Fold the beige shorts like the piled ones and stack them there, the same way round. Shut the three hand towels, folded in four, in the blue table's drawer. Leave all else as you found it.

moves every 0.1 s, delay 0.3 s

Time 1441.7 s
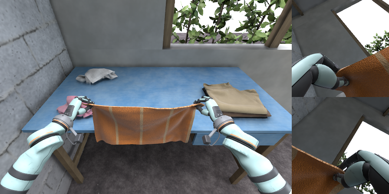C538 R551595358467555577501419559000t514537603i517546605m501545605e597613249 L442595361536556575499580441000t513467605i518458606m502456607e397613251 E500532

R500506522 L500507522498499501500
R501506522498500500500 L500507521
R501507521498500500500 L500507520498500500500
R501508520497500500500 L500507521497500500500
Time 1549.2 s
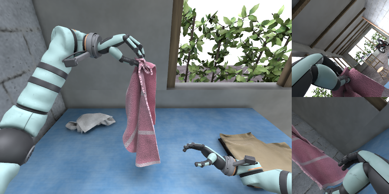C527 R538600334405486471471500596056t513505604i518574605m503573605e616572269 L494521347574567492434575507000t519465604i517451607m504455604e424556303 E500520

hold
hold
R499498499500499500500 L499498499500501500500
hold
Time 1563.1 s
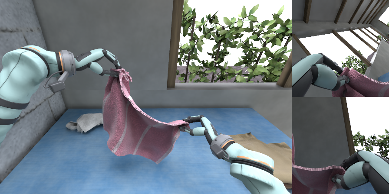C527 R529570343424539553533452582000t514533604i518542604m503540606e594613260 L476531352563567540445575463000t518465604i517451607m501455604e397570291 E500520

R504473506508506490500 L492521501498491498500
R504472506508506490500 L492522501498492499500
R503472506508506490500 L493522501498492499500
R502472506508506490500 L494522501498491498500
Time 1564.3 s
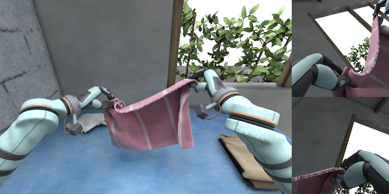C527 R533536353462542582519417552000t514533603i518542603m503539606e593589283 L469560356552566554467574441000t517465604i517450607m501455605e394592279 E500520

R484471501506504493500 L511515501498497500500
R482471501506504492500 L513515501498497500500
R480471500506504492500 L515514501499497499500
R480471500506504493500 L516513500499497499500
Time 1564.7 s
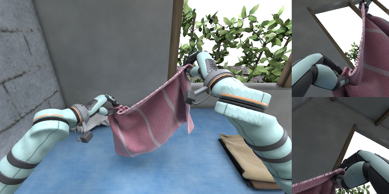C527 R527524355472539588513411543000t514533603i518542603m503539606e587580291 L473567357550567554471572437000t517465604i517450607m501455605e400598279 E500520

R483476499505503495500i498478486 L514510500499497500500
R488483498504502496500 L510506500499498500500
R494490498 L506503499
hold
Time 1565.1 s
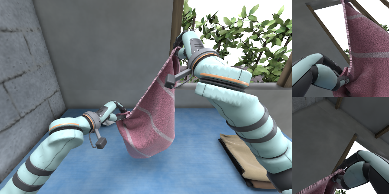C527 R519512356482534592505407536000t514533604i518542603m503539606e578571298 L479574358549568555474571435000t517465604i517450607m501455605e407604279 E500520

hold
hold
Lt502463475
Lt500474486i499523489m503505496
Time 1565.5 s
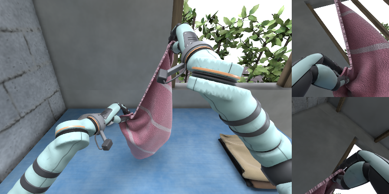C527 R517510356483533593504406534000t514533604i518541603m503539606e577569298 L481575358548568555475571434000t517465604i517450607m501455605e409604279 E500520

L500499499500500500500t496498497i500504496m502495499
Lt495513501i501492499m502487501
Lt494516500i500492498m501487500
Lt494516501i500492499m501489501
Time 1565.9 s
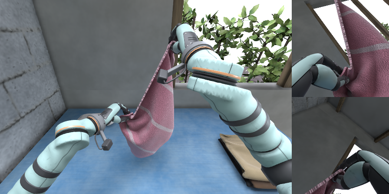C527 R517510356483533593504406534000t514533604i518541603m503539606e577569298 L481575358549568555475571434002t518466604i517449607m502453605e409605279 E500520

Lt497509500i500495499m501496500
Lt500502500i500499500
Lt501501500i500498500m500499500
Lt501506500i500493500m500493500
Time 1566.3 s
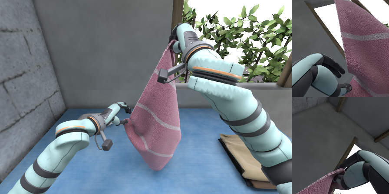C527 R517510356483533593504406534000t514533604i518542603m503539606e577569298 L481575358548568555475571434029t512482604i518440605m504440605e409605279 E500520

Lt500511500i500489500m500489500
hold
Lt500506500
hold
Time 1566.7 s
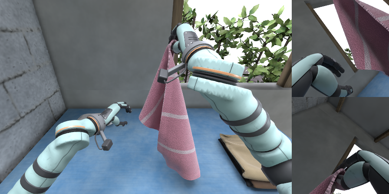C527 R517510356483533593504406534000t514533604i518542603m503539606e577569298 L481575358548568555475571434039t513487604i518434605m504435605e409605279 E500520

hold
hold
Lt500502500i500498500m500498500
Lt500508500i500492500m500492500
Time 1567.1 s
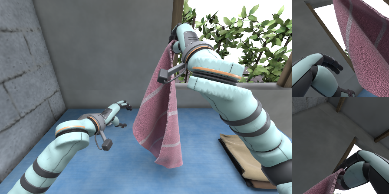C527 R517510356483533593504406534000t514533604i518542603m503539606e577569298 L481575358548568555475571434051t513493604i518429605m504429605e409604279 E500520

Lt500509500i500490500m500490500
hold
Lt500504500
hold
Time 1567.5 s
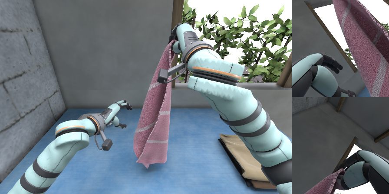C527 R517510356483533593504406534000t514533604i518542603m503539606e577569298 L481575358548568555475571434063t513498604i518423605m504423605e409604279 E500520

hold
hold
hold
hold
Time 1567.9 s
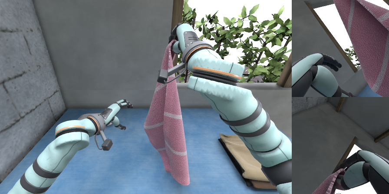C527 R517510356483533593504406534000t514533604i518542603m503539606e577569298 L481575358548568555475571434070t512502604i518419605m504419605e409604279 E500520

hold
hold
L501499499
hold
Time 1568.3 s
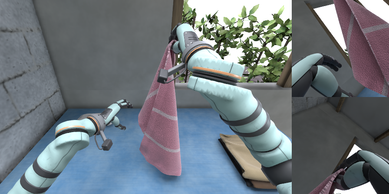C527 R517510356483533593504406534000t514533604i518542603m503539606e577569298 L481575358548568555475571434070t512502604i518419605m504419605e409604279 E500520

hold
hold
hold
hold
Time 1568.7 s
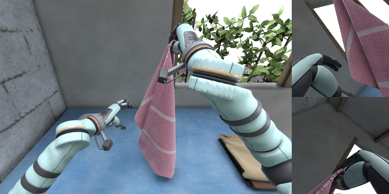C527 R517510356483533593504406534000t514533604i518542603m503539606e577569298 L481575358548568555475571434070t512502604i518419605m504419605e409605279 E500520

hold
hold
hold
hold
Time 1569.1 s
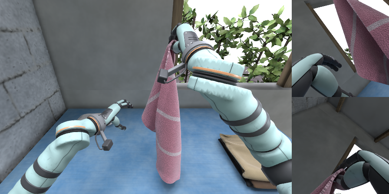C527 R517510356483533593504406534000t514533604i518542603m503539606e577569298 L481575358548568555475571434070t512502604i518419605m504419605e409605279 E500520

hold
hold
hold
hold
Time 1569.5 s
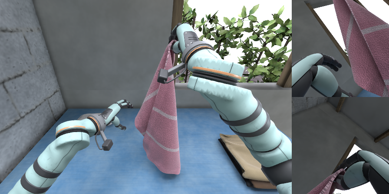C527 R517510356483533593504406534000t514533604i518542603m503539606e577569298 L481575358548568555475571434070t512502604i518419605m504419605e409605279 E500520

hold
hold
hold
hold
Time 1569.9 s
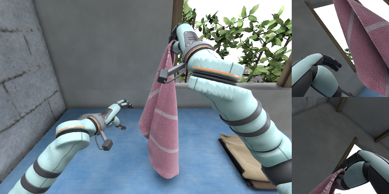C527 R517510356483533593504406534000t514533604i518542603m503539606e577569298 L481575358548568555475571434070t512502604i518419605m504419605e409605279 E500520

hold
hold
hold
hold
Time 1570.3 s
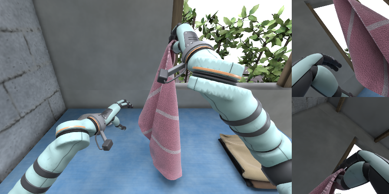C527 R517510356483533593504406534000t514533604i518542603m503539606e577569298 L481575358548568555475571434070t512502604i518419605m504419605e409605279 E500520

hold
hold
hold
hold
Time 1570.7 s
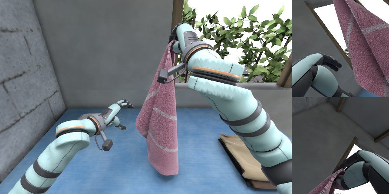C527 R517510356483533593504406534000t514533604i518542603m503539606e577569298 L481575358548568555475571434070t512502604i518419605m504419605e409605279 E500520

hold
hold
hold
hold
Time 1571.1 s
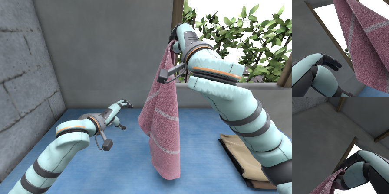C527 R517510356483533593504406534000t514533604i518542603m503539606e577569298 L481575358548568555475571434070t512502604i518419605m504419605e409605279 E500520

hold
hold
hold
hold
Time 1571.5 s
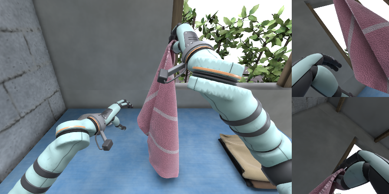C527 R517510356483533593504406534000t514533604i518542603m503539606e577569298 L481575358548568555475571434070t512502604i518419605m504419605e409605279 E500520

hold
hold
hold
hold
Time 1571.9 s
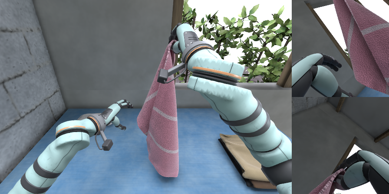C527 R517510356483533593504406534000t514533604i518542603m503539606e577569298 L481575358548568555475571434070t512502604i518419605m504419605e409605279 E500520

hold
L498502498498500498500
L495507497495500495500t500499500i500501500m500501500
L493511496493499491500
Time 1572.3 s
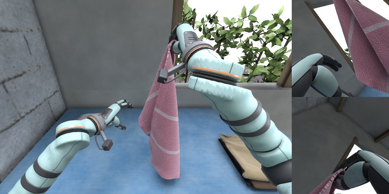C527 R517510356483533593504406534000t514533604i518542603m503539606e577569298 L481575358548568555475571434070t512502604i518419605m504419605e409605279 E500520

L491515496491499489500
L491517495490499488500
L491518495490498488500t500499500i500501500m500501500
L493518495490499488500
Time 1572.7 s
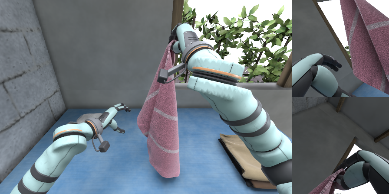C527 R517510356483533593504406534000t514533604i518542603m503539606e577569298 L478580357556567548484566426069t512501604i518420605m504420605e408608274 E500520

L494518495490499488500i500502500
L494518495490499488500i500501500m500501500
L495518495490499489500t500499500
L497518495490499489500
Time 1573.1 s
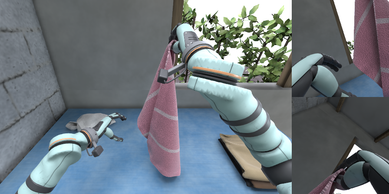C527 R517510356483533593504406534000t514533604i518542603m503539606e577569299 L475589355568563539497555417067t513500604i518421605m504421605e407613268 E500520

L498518494490499488500i500501500
L498519494490498488500t500499500m500501500
L499519494490498488500t500498500i500502500m500502500
L500518494490499489500t500494501i500505501
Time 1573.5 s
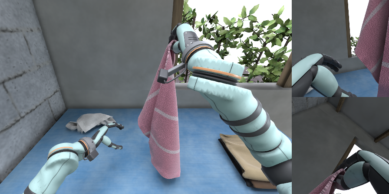C527 R517510356483533593504406534000t514533604i518542603m503539606e577569299 L474597352578555530507541409066t513500604i518422605m504421605e408618261 E500520

L501518494490499488500t500498500i500502500m500502500
L502520494490499488500t500494500i500505500m500502500
L503519494490499488500t500488500i500508500m500504500
L503519494490499489500t500499500i500502500m500501500
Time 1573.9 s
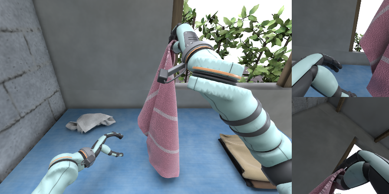C527 R517510356483533593504406534000t514533604i518542603m503539606e577569299 L474606350586544524515524404059t513496605i518425605m504423605e410622255 E500520

L504519494491499489500t500503500i500498500m500502500
L504514495493499491500
L502509496495499495500
L501503497497500498500
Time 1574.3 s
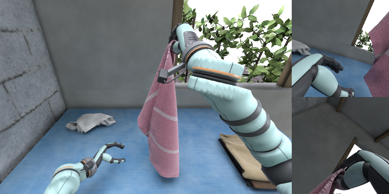C527 R517510356483533593504406534000t514533604i518542603m503539606e577569299 L475615348593531520519506402052t513492605i518429605m504425605e412625250 E500520

hold
hold
hold
hold
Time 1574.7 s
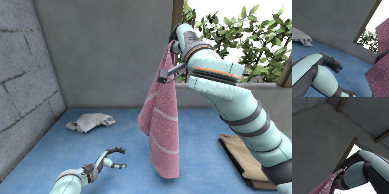C527 R517510356483533593504406534000t514533604i518542603m503539606e577569299 L476618347594528519520500402056t513495605i518426605m504426605e413625249 E500520

hold
hold
hold
hold
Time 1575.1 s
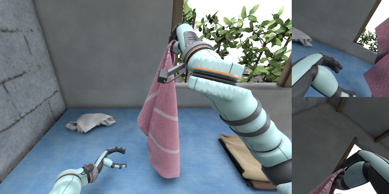C527 R517510356483533593504406534000t514533604i518542603m503539606e577569299 L476617347594528519519500402056t513495605i518426605m504426605e413625249 E500520

hold
hold
hold
hold
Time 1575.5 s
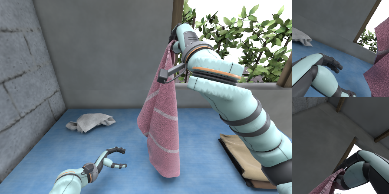C527 R517510356483533593504406534000t514533604i518542603m503539606e577569299 L476617347594528519519500402056t513495605i518426605m504426605e413625249 E500520

hold
hold
hold
hold
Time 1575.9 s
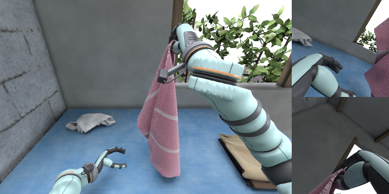C527 R517510356483533593504406534000t514533604i518542603m503539606e577569299 L476617347594528519519500402056t513495605i518426605m504426605e413625249 E500520

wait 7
R501498498500498500500
R501498498500496499500e510496498
R502498499499493499500 L501499499
R502497499499491500500
R502497499499491500500
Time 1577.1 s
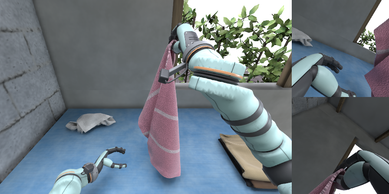C527 R518510356481533592502406534000t514533604i518542603m503539606e579568298 L476617347594528519519500402056t513495605i518426605m504426605e413625249 E500520

R502498499499490499500
R502498499499490499500
R502497499499490500500
R502497500499490500500
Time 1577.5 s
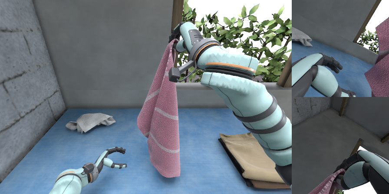C527 R518510356468535588496407536000t514533603i518542603m503539606e585567296 L476617347594528519519500402056t513495605i518426605m504426605e413625249 E500520

R502498500500490500500
R502498499500491500500t505538475
R501498499499491499500
R501498500499490499500
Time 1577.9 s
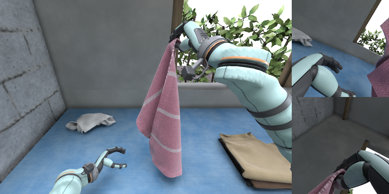C527 R518509356456536582491407536000t514533603i518542604m503539606e591565294 L476617347594528519519500402056t513495605i518426605m504426605e413625249 E500520

R501497500499490499500i498477486
R501497499499490499500
R501498499499490500500
R502498500499490500500
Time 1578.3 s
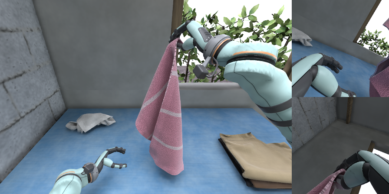C527 R518509357445538574484408536000t514534604i518542604m503539606e596562291 L476617347594528519519500402056t513495605i518426605m504426605e413625249 E500520

R501498500499490499500
R501497499499491499500
R501497499499491499500
R501498500499490499500
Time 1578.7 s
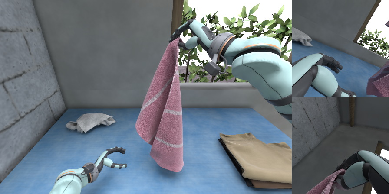C527 R518509357435540564478409535000t514534603i518542604m503540606e601557288 L476617347594528519519500402056t513495605i518426605m504426605e413625249 E500520

R501498500499490500500
R501497500499491500500
R500497499499491499500
R500498499499490499500
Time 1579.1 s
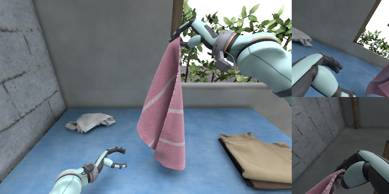C527 R519509357427542554473409533000t514534603i518542604m503540606e604550285 L476617347594528519519500402056t513495605i518426605m504426605e413625249 E500520

R500498500499490500500
R500498499499490500500
R500498499499490499500
R500498499499490499500
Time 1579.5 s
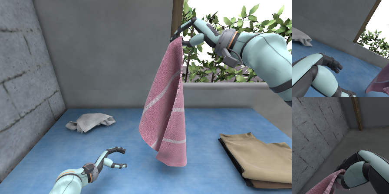C527 R519508357420543542468410530000t514534603i518542604m503540606e599555289 L476618347594528519519500402056t513495605i518426605m504426605e413625249 E500520

R500498499499490500500
R500498500499491500500
R500498500499491499500
R500498500499493499500
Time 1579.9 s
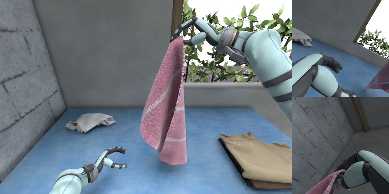C527 R519508357415544528463411526000t514535603i518542604m503540606e593557293 L476617347594528519520500402056t513495605i518426605m504426605e413625249 E500520

R500497499500496500500
R500498498500498500500i498476485
hold
hold
